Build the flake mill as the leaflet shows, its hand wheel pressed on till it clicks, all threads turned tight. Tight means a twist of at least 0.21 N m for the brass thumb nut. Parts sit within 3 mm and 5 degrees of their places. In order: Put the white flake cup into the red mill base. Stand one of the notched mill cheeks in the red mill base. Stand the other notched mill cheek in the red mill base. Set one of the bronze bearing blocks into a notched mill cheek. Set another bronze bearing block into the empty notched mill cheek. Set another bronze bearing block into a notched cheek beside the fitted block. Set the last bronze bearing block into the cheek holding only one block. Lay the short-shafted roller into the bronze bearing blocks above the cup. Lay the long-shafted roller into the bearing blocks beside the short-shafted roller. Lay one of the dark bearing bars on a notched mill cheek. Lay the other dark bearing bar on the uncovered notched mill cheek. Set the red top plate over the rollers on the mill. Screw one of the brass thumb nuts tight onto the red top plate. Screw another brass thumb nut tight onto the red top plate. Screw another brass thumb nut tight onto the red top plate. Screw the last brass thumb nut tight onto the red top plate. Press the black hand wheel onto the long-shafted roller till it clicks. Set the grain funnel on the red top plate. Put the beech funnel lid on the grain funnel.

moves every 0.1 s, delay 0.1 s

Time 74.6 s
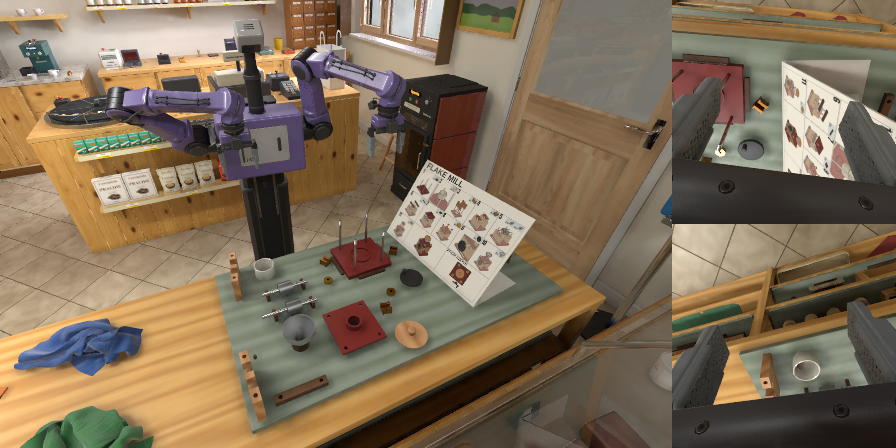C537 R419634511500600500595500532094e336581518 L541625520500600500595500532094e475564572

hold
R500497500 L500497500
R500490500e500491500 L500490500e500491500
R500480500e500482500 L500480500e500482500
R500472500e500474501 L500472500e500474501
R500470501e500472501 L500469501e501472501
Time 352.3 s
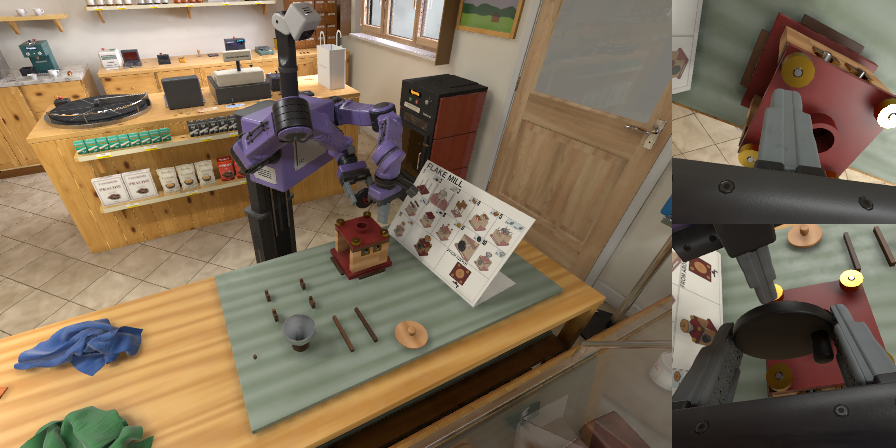C537 R522648483536551422409500458070e470573463 L534658468499600500423500436000e540603552

B450500499
B456500499
B470500500
hold
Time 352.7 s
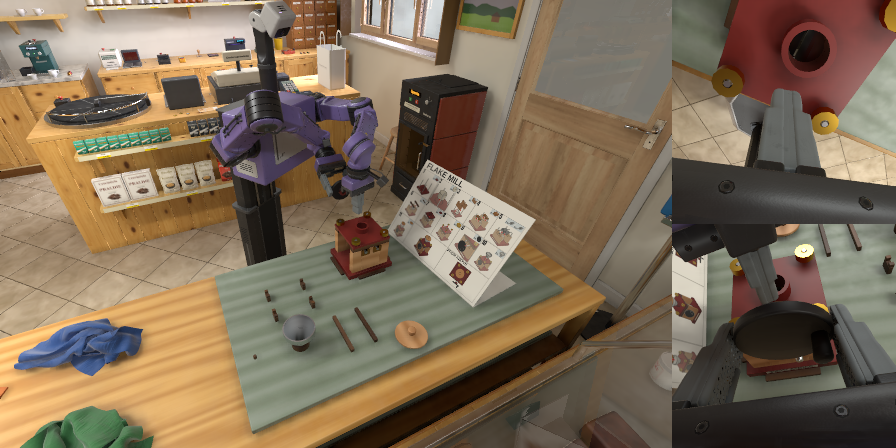C537 R502646495537549421409501458070e454573473 L514656480501600500423500437000e524603561

hold
hold
hold
hold
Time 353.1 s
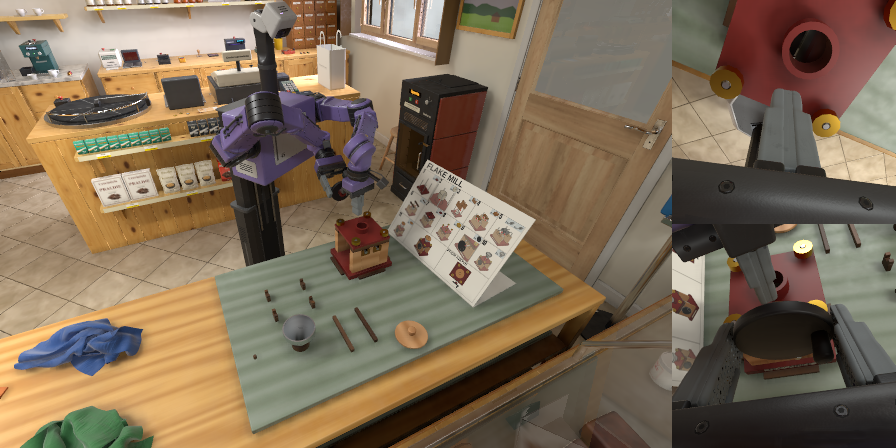C537 R504647494536550421409500458070e452573475 L516657479500600500423500436000e522603563

hold
hold
hold
hold
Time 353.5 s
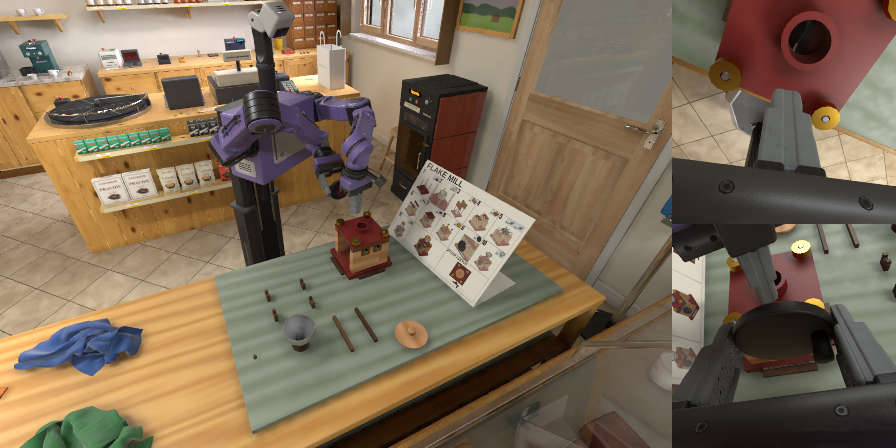C537 R503647494536550421409500458070e452573475 L515657480500600500423500436000e522603563

hold
hold
hold
hold
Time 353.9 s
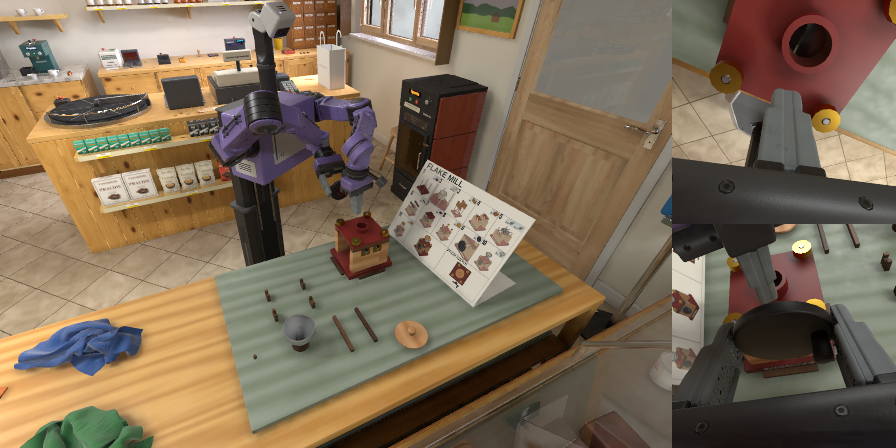C537 R503647494536550421409500458070e452573475 L515657480500600500423500436000e522603563

R500511500 L501508500
R499524501 L500515500
R499541501 L500521501
R500552501 L500522501
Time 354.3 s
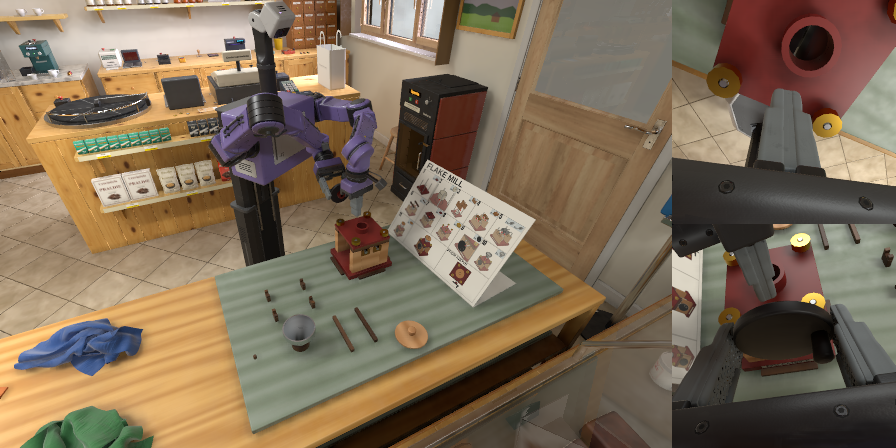C537 R503651494536550421409500458070e453575475 L515659480500600500423500436000e522604563

R500558500 L500516501
R500558500
R499548501
R499536501
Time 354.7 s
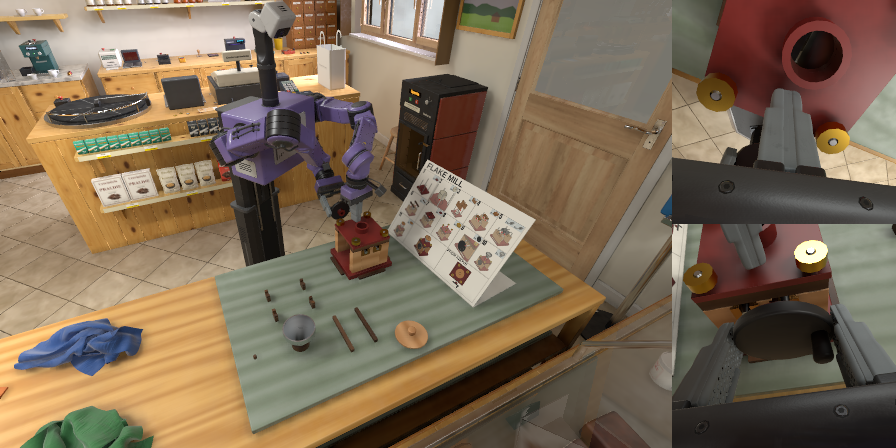C537 R503670494536550421409500459070e463585477 L515664480500600500423500436000e523606563

R499521501
hold
hold
hold
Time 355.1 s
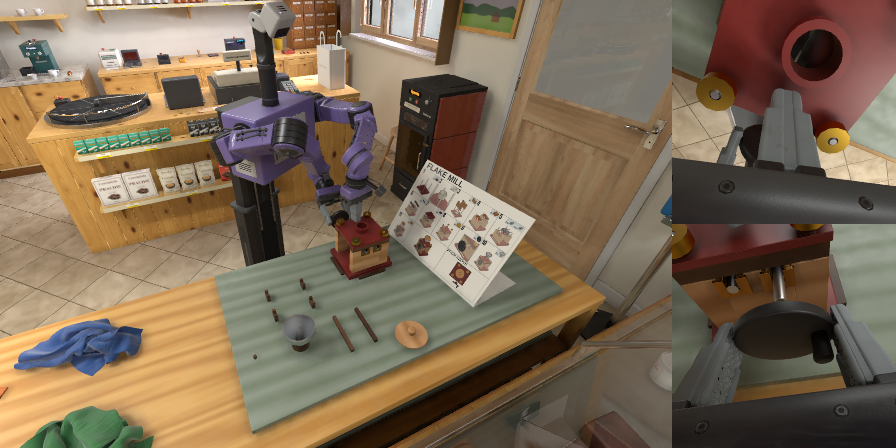C537 R503677495536550421409500458070e468592479 L515664480500600500423500436000e523607563

L500500500
hold
R501499498 L500502500
R503499494 L501507500
R504499491 L501510500
R504500490 L501510500
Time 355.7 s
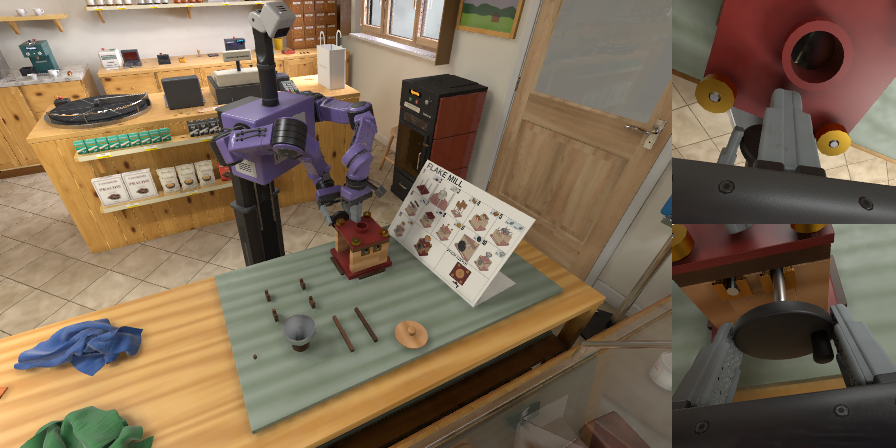C537 R503677494536550421409500458070e467592478 L515665480500600500423500436000e523607563

R504500492 L500508500
R503500493 L500508500
R503499493 L500509500
R503500493 L500512500
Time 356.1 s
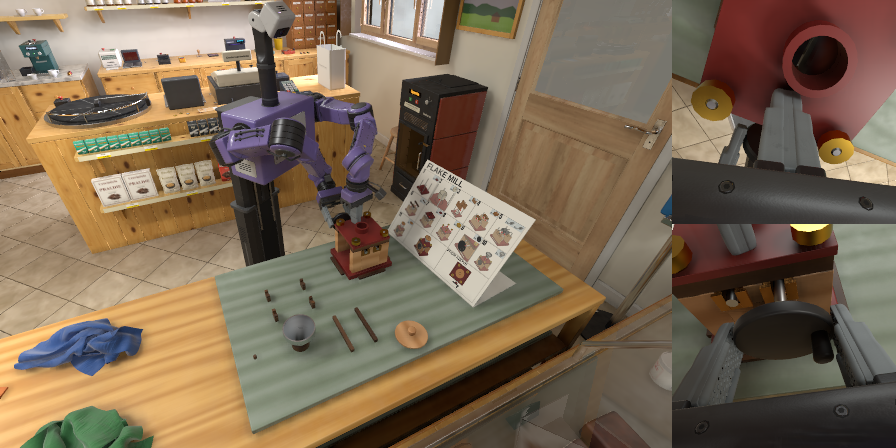C537 R504677491536550421409500458070e466592476 L515667480500600500423500436000e523608563

R503500494
R503500496 L500513500
R502500497
hold
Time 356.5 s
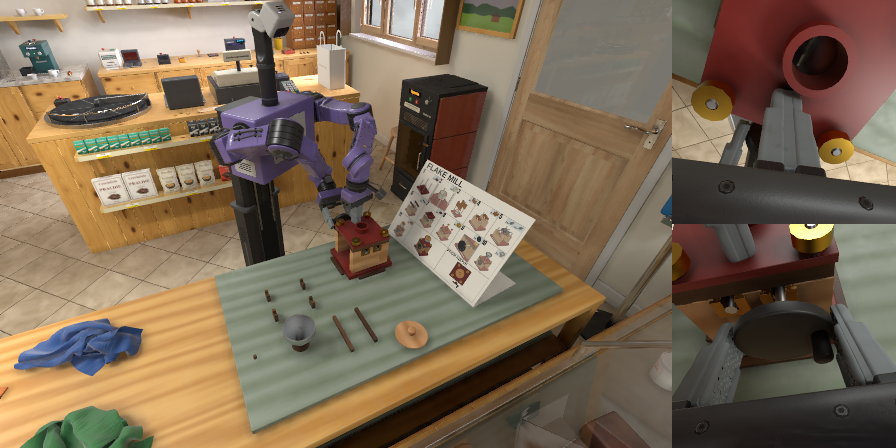C537 R505677490536550421409500458070e465592475 L515667480500600500423500436000e523608563

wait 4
R502500498
hold
R502500497
R502500498
hold
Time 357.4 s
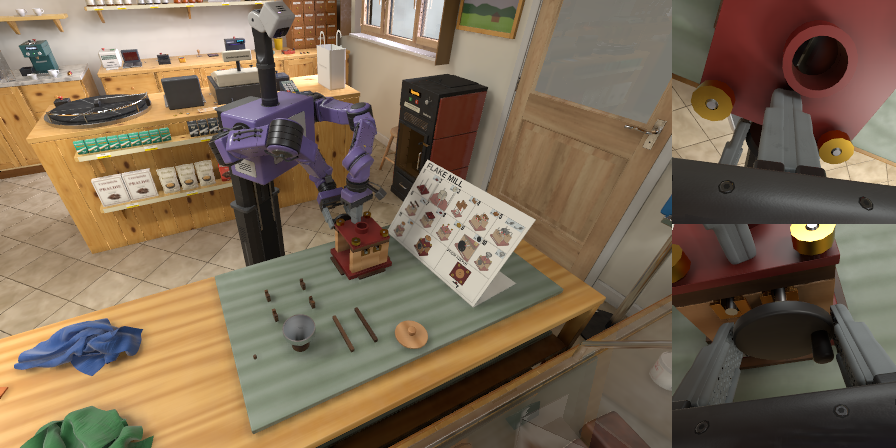C537 R505677489536550421409500458070e465592474 L515667480500600500423500436000e522608563

hold
R502500497
R502500495
R504500491
R506500488
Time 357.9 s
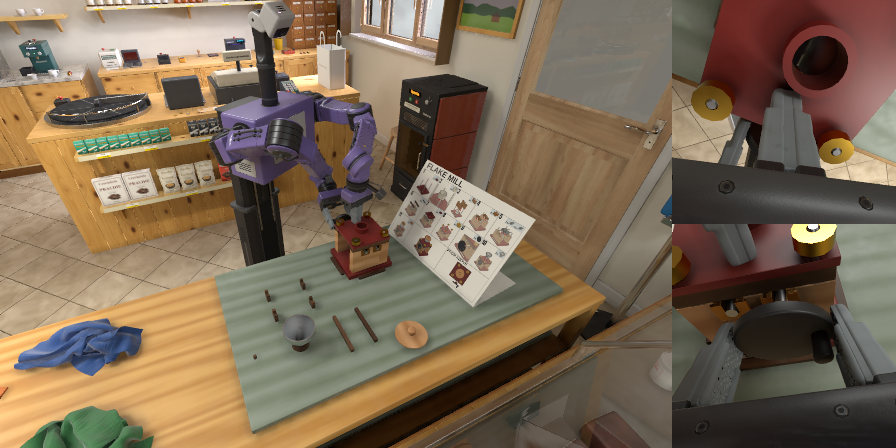C537 R505676489536550421409500458070e464592474 L515667480500600500423500436000e522608563

R508500485
R510500481
hold
R510501481
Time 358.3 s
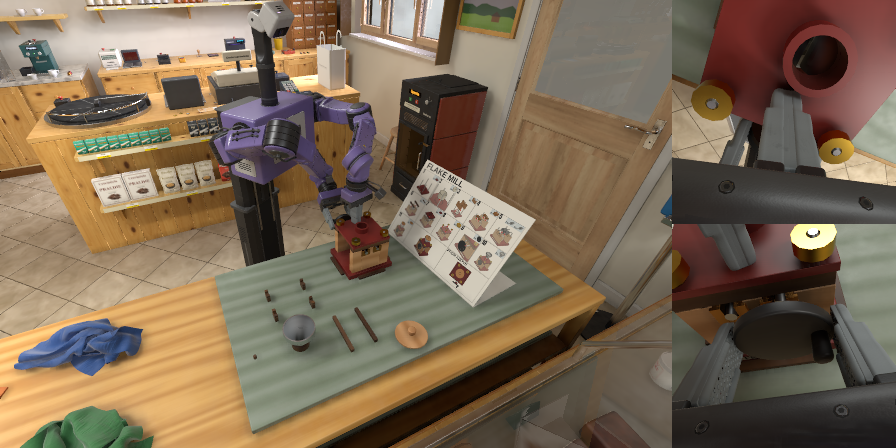C537 R505676488536551422409500458070e463592473 L515667480501600499423500436000e522608563

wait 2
L501513498
hold
R509502484
R507502487
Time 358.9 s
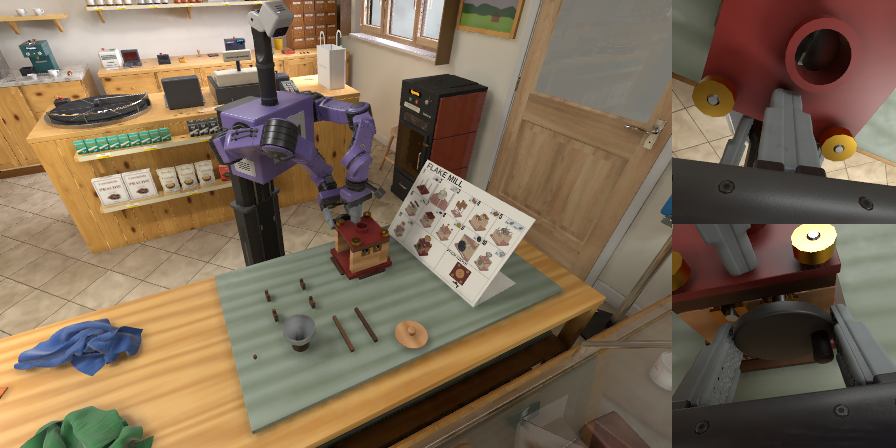C537 R505676488536552422409500458070e462592472 L515667480501600499423500436000e522608563

R505502491
R503502495
R501502499
R499502503
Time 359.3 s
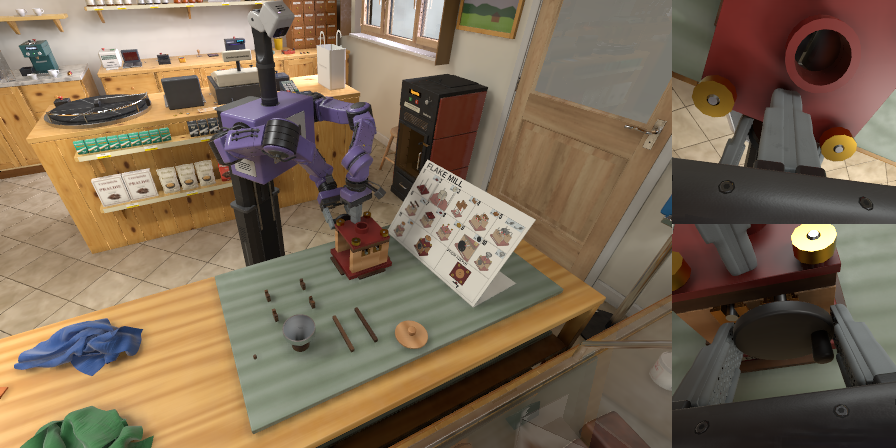C537 R505676488536551422409500458070e463592472 L515667480500600499423500436000e523608563

R498502505
R499501504499500500500
hold
hold
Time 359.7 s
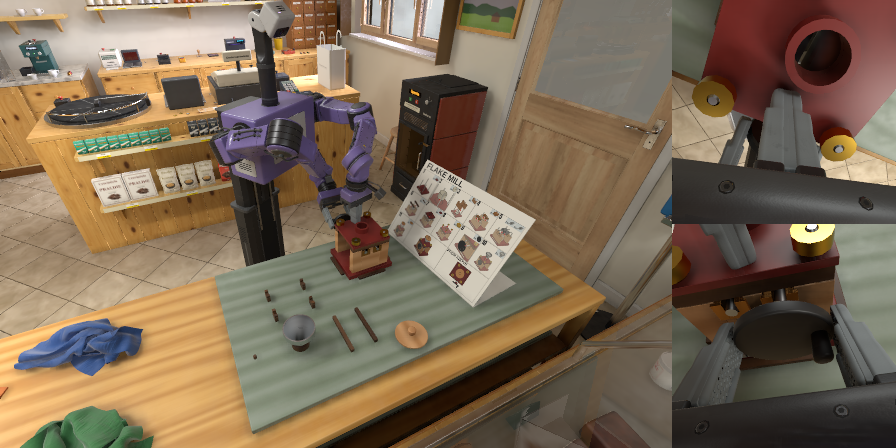C537 R505676489536550421409500458070e464592474 L515667480500600500423500436000e523608563

R500500501
hold
L501512497
R501500499 L501507498
R502500497 L501500498
R502500496 L503487500e503497504
R502500496500500500511 L505474505e506489507
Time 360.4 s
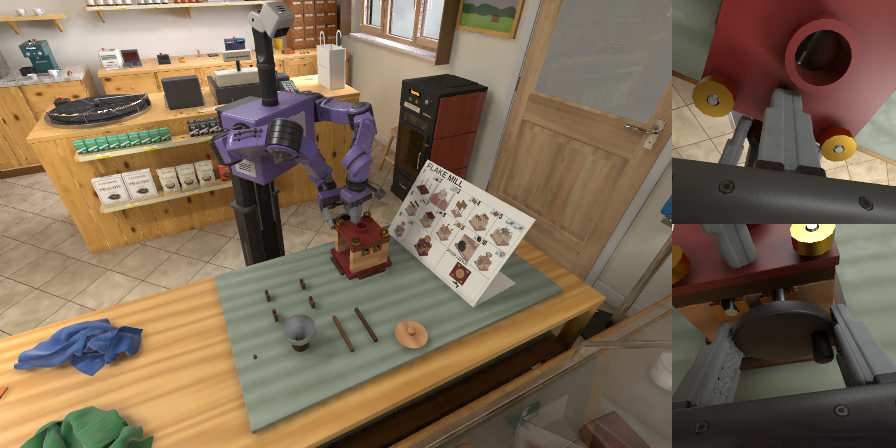C537 R505676489536550421409500458070e465592474 L515667480500600500423500436000e523608563

R501500498 L514467522e521483524
R500498501 L523469541
R500487502 L531474556
R501473501 L535478562500500501540
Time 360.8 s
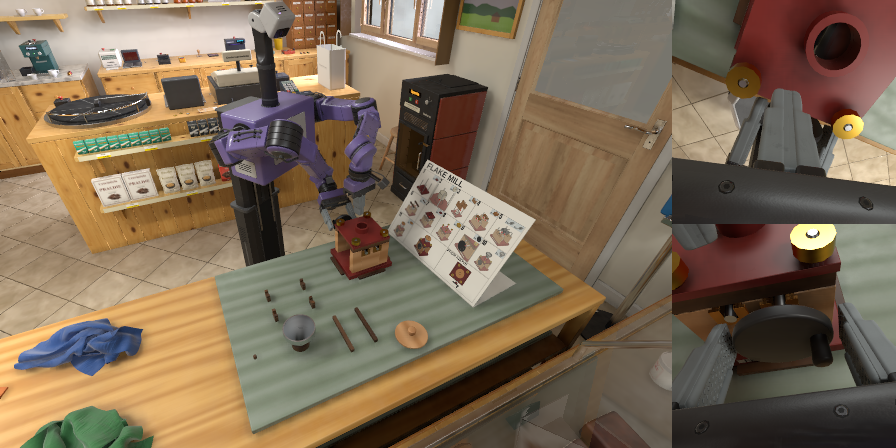C537 R505676488536550421409500458081e464591474 L518659485501600500423500436000e528603569

R500456499501500501500 L536480563500500501540e535487562
R496446494503500502500 L535480563501500501540e530492563
R488449480507500503500 L534480563501500500540
R480460464510500505513 L535480563501500500540
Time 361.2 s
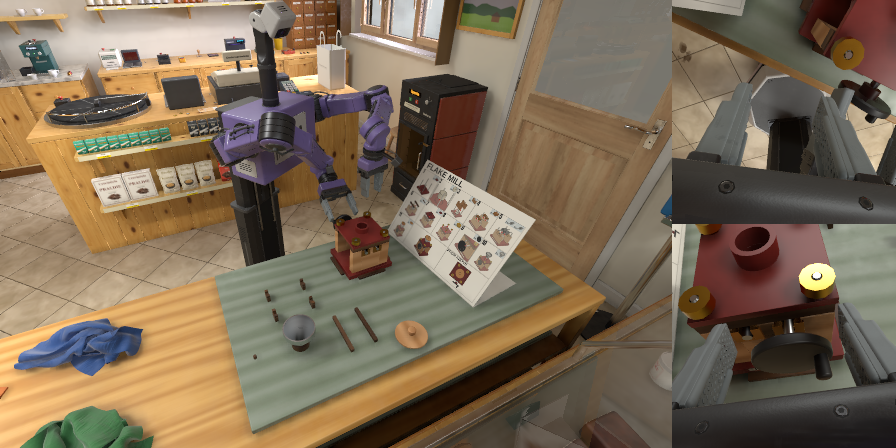C537 R506665488536551422409500458081e458584472 L530652505500600499423499436050e541598589

R473478450513501506500 L535481563501500500516
R469492443515501507500 L535481563e509496562
R467502441517501508500 L535481563e505498561
R467508441517500508500 L535481563e501500559
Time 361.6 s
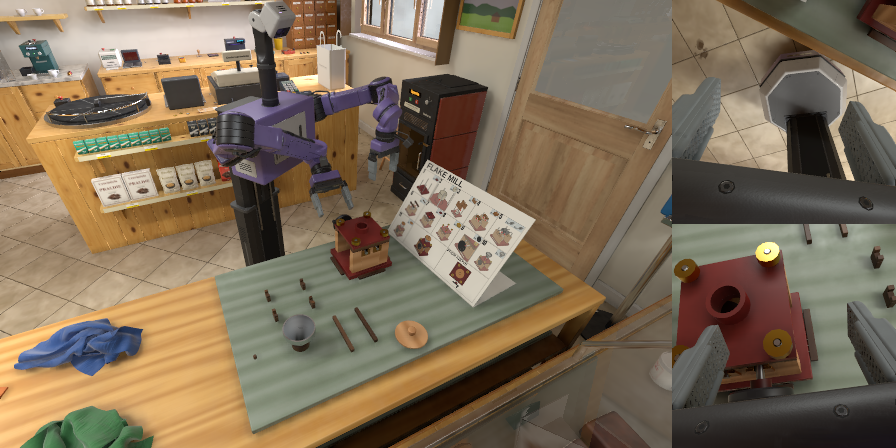C537 R498654474532563429409499458094e432582456 L542645525500600499423500436094e546596610

R466510442518500508500 L536480564e497500557
R466512443518500508500 L536481564e494502554
R466512443519501508500 L536480564e491502552
R466512442519500509500 L535481563e489504549
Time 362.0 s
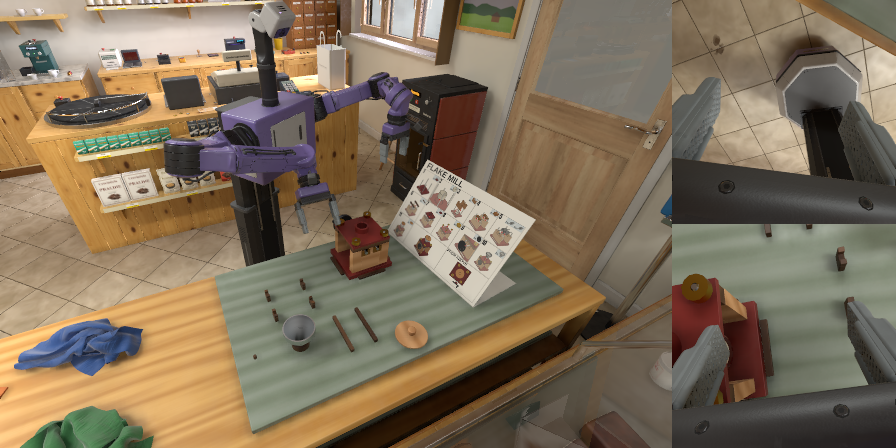C537 R487657455526579444409500458094e401595447 L554639546500600499423500436094e546596629

R467511442519500509500 L536480563e488506545
R467511442519500509500 L536481563
R466511442518501509500 L536480564
R466510442518501509500 L535481562
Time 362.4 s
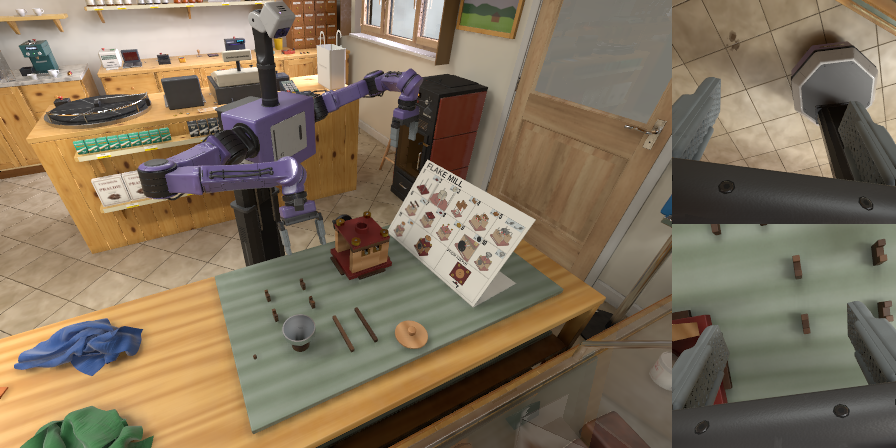C537 R476661436517591463409500458094e383609449 L565632566500600499423500436094e542598645

R466510442517500509500 L531483555
R466510442517500509500 L525487544
R467512442516500508500 L516492528
R469516445514500508500 L509496514
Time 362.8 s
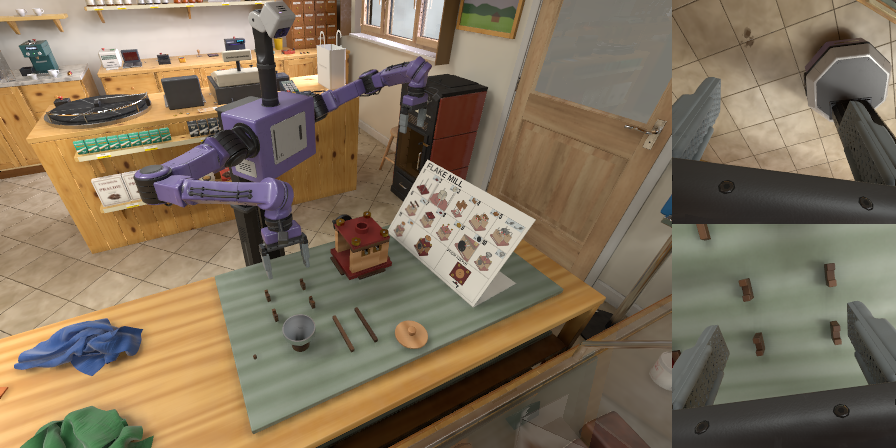C537 R465664417508598483409500458094e380613450 L576626584500600499423500436094e538599654

R475521455511500506500
R482523468508500505500
R490518483
hold
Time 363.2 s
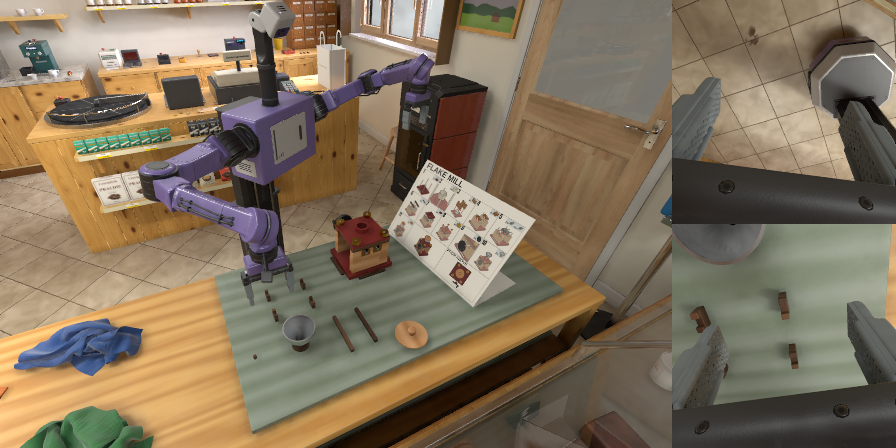C537 R456671402501600498409500458094e385609448 L578625588500600500423500436094e537599656

hold
R500500500500500500500
hold
hold
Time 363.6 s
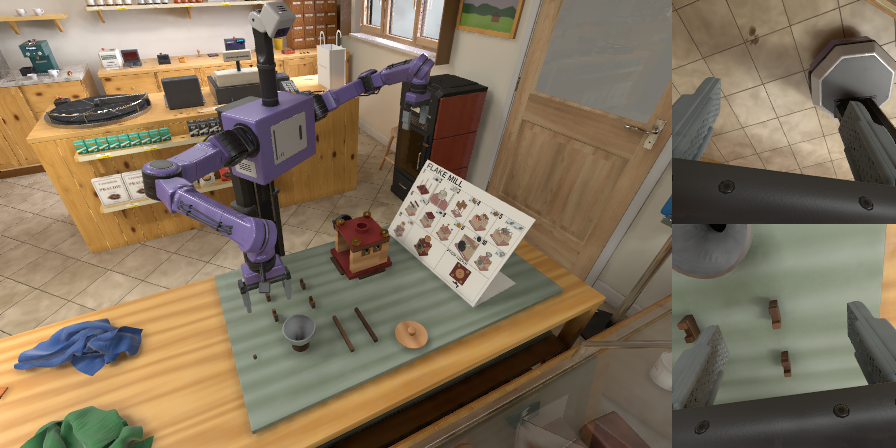C537 R455673400500600500409499458094e386609447 L578625588500600500423500436094e537599655

hold
hold
hold
R499499502
hold
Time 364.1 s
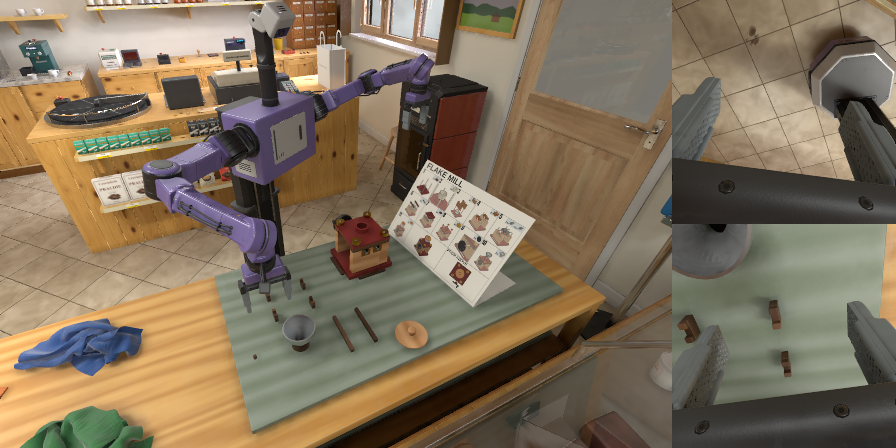C537 R455673400500600500409500458094e386608447 L578625588500600500423500436094e537599655

hold
hold
hold
B504500500
B517500500
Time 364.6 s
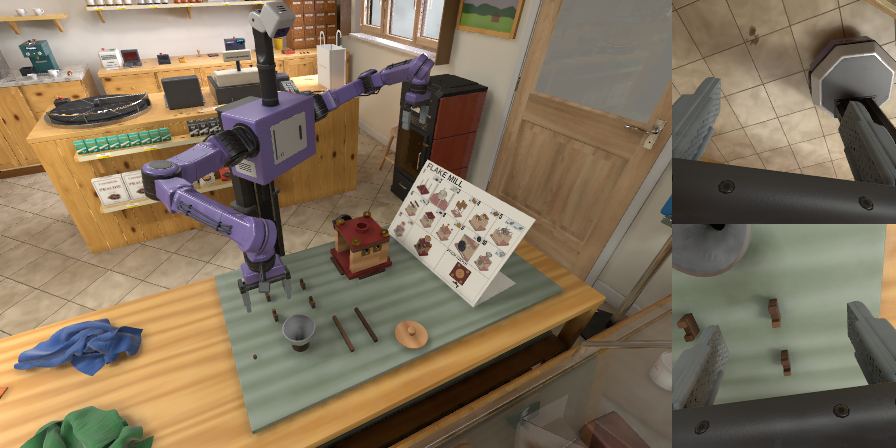C537 R454673400500600500409499458094e386609448 L578625588500600500423500436094e537599655

B533500500
B547500500
L507504496 B552500500
B549500500
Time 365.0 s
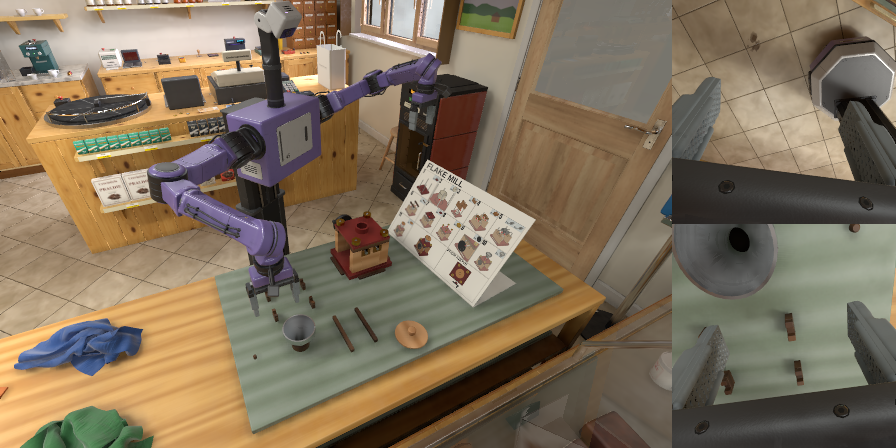C537 R463672394500600499409500458094e395609441 L587625582501600499423500436094e547599649

B537500500
B520500500
R494497504
hold
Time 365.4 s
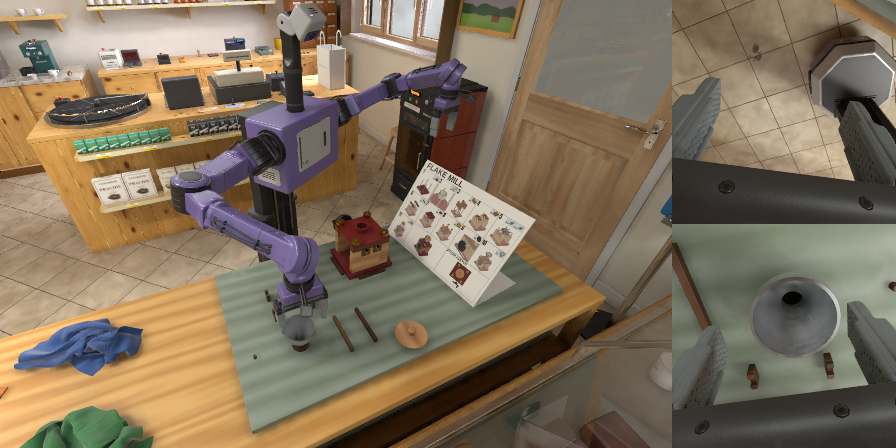C537 R478674384499600500409499458094e409609433 L603626572500600500423500436094e560599641

hold
hold
hold
hold
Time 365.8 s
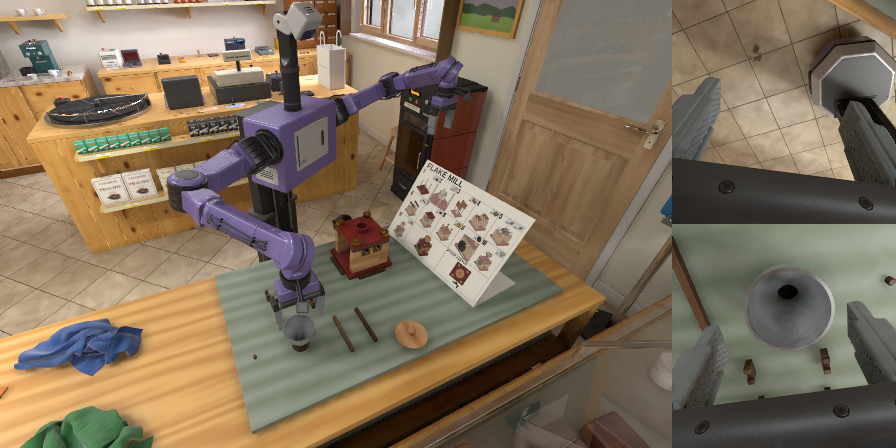C537 R476673386500600500409500458094e408609433 L600625573500600500423500436094e560599641

hold
hold
hold
hold
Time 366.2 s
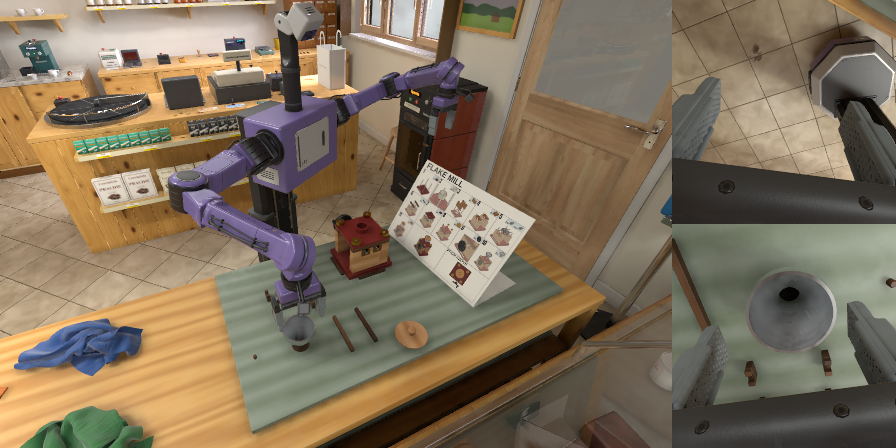C537 R477673386500600500409500458094e408609433 L601625573500600500423500436094e560599641

R497513502
R494524504
R493534504
R495533502
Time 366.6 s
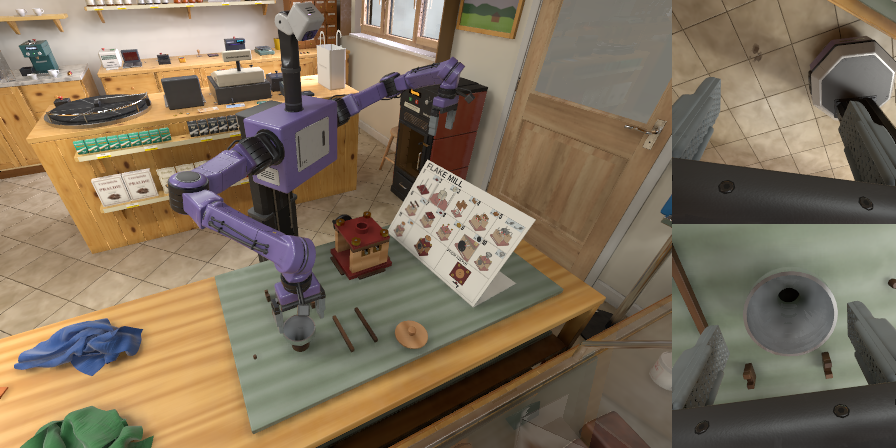C537 R476676386499600500409499458094e407610433 L601626573500600500423500437094e560599641

R498525501
R500515500
hold
R500502500
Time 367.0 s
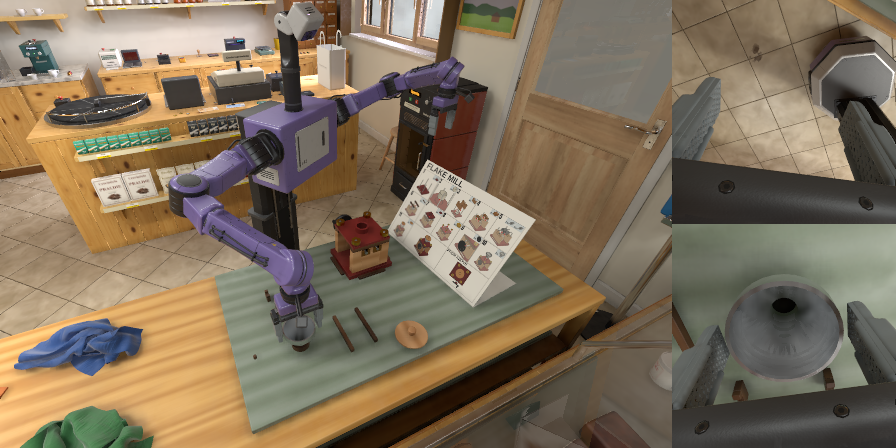C537 R475685386499600500409499458094e408611433 L601625573500600500423500437094e560599641

hold
R500500500500500500460
R500500500500500500460
R500500500500500500460
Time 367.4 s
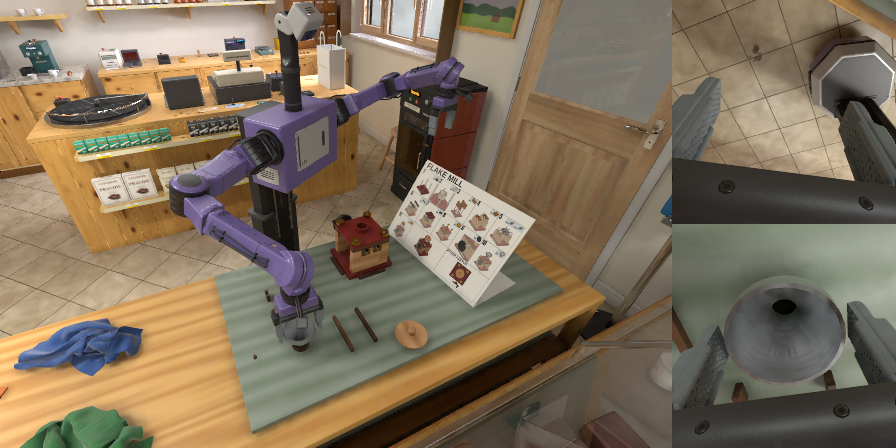C537 R475686387500600500409500458094e408611433 L601625573500600500423500436094e560599641

R500500500500500500490
R500498500500500500490
R500486500500500500490
R501471502
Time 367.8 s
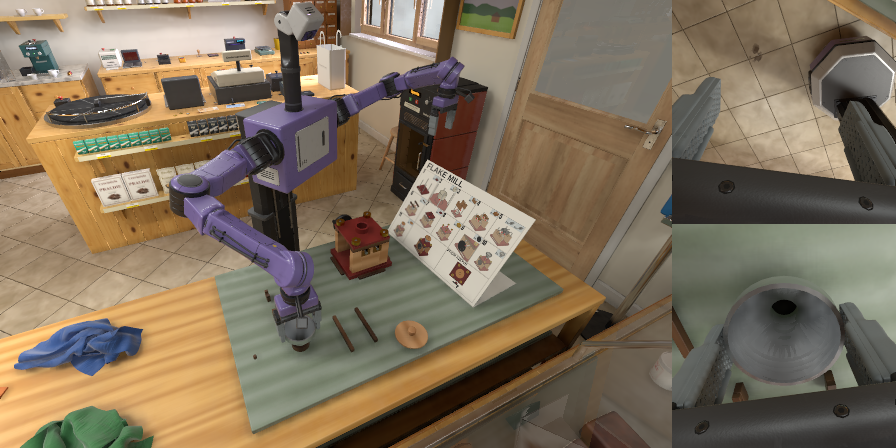C537 R475686387500600500409500458083e408611433 L601625573500600500423500436094e560599641

R506457513
R513451527
R520455542
R525461552
